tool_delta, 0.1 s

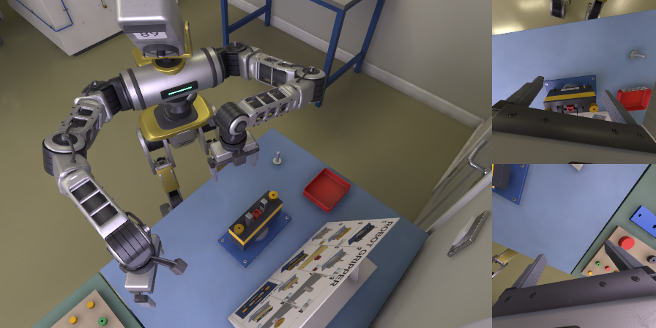R -211 772 227, 0 100 0, -1 0 -100, 110. L -31 763 526, 0 100 0, 90 0 44, 110. Base. Camera 965, 0 81 58, 100 0 0

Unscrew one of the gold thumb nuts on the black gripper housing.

R500500500 L495504500500500504460 B500500500
